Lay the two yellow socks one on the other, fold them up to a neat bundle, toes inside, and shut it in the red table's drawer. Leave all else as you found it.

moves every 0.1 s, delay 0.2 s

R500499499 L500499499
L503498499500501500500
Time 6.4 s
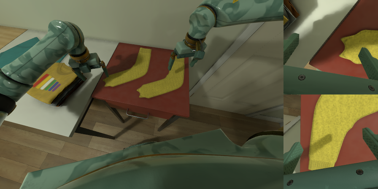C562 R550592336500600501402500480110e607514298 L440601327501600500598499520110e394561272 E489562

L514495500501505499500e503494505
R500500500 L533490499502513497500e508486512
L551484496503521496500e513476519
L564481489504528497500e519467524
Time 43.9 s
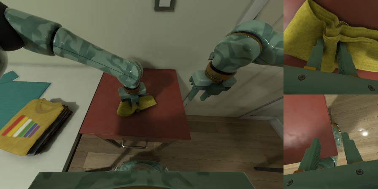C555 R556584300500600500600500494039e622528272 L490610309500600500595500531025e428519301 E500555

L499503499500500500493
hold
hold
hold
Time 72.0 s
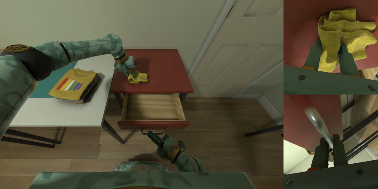C555 R509633278432532566501590457010e588598184 L487609356535594499594465497030e423542302 E500555

L499501499500500501490
L499502499500500501492
hold
L499502499500500501490
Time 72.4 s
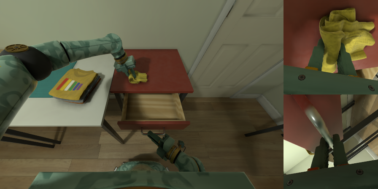C555 R509633278432532566501590457010e588598184 L487608356535594499594465497023e423542302 E500555

L499503499500500501490
L499504499500500501492
L499503499500500501492
L499503498500500501492
hold
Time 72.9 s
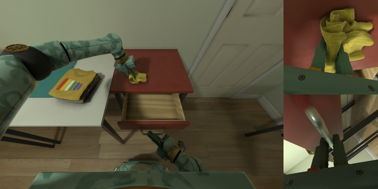C555 R509633279432532566501590457010e588598185 L487608357535594499594465498016e423542302 E500555

hold
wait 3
L499499499500500502500
L500494499500500504500
L501485498500500506500e509483503
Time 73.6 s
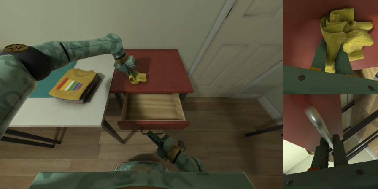C555 R509633278432532566501590457010e588598184 L487608356534594499594466498015e423542302 E500555

L503477498500500508500
L506468495500500510500
L508464492500499511500
L509462490500499512500
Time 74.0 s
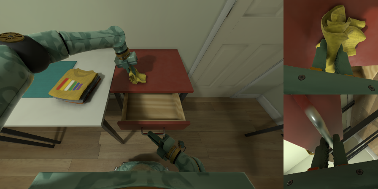C555 R509633278432532566501590457010e588598184 L488601356525597499597475498014e426536302 E500555

L510463488500499512500
L510466488500499511500
L509471488500499509500
L506479491500499506500
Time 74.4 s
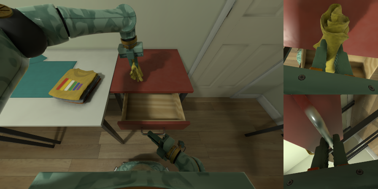C555 R509633278432532566501590457010e588598184 L492586352509600500600491499014e433524302 E500555

L504487494500499504500
L502493497
L501497498500500501500
hold
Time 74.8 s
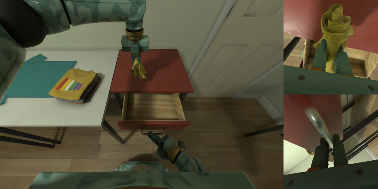C555 R509633278432532566501590456010e588598184 L494578349500600500600500500014e439517301 E500555

hold
hold
hold
hold
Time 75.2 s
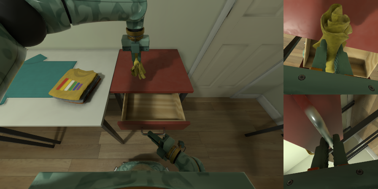C555 R509633278432532566501590456010e588598184 L494578349500600500600500500014e440516301 E500555

hold
hold
L504499495
L510499489
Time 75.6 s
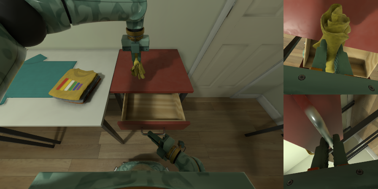C555 R509633278432532566501590456010e588598184 L494578349500600500600500500014e440516301 E500555

L518500481
L525500474e510489496
L532500468e515490496
L536500463e519491496
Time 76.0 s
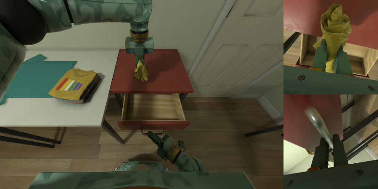C555 R509633278432532566501590456010e588598184 L500578343500600500600500500014e441515300 E500555

L538502461e522492495
L538505462
L538509466
L537516469
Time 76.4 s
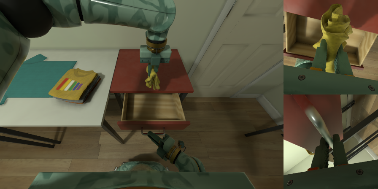C555 R509633278432532566501590456010e588598184 L515579328500600500600500500014e449511299 E500555

L535524473e527516498
L533529477500500499500e524525500
L529532482500500496500
L523532486501500492500
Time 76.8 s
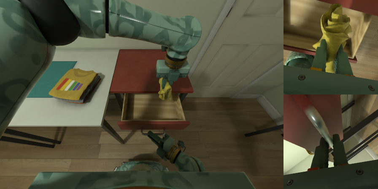C555 R509633278432532566501590456010e588598184 L530588316500600499600500500014e461514297 E500555

L515532491501500488500
L508531494500500485500
L502530497500500484500
L497528499500500483500
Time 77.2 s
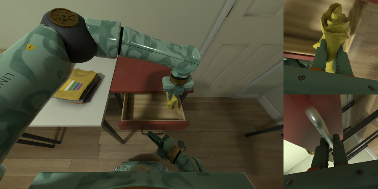C555 R509633278432532566501590456010e588598184 L539601311512599500599488500014e465524298 E500555

L492526499500500484500
L487523499500500486500
L482521498501500488500
L477519499500500490500
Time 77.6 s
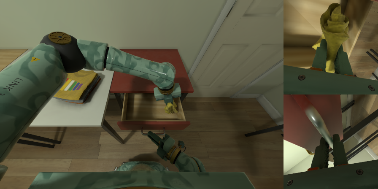C555 R509633278432532566501590456010e588598184 L537613310534594499594466500014e452535302 E500555

L474518499500500492500
L474518499500500494500
L474518498500500496500
L474518498500500498500
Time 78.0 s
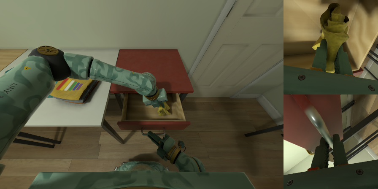C555 R509633278432532566501590456010e588598184 L527622310547588500588453500014e437544303 E500555

L474518499
L476518499
L480516499500500501500
L484513499500500502500
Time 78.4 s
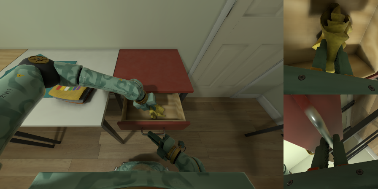C555 R509633278432532566501590456010e588598184 L516630311549587500587451500014e426550301 E500555

L489510499e496501499
L493506499500500501510
L497502499500500501506
L499501499
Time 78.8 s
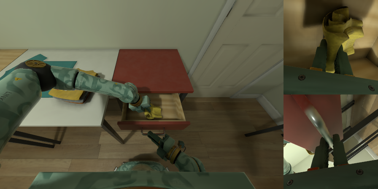C555 R509633278432532566501590456010e588598184 L510635310547588500588453500014e421552300 E500555

hold
L500499499
hold
L500499500500500500519
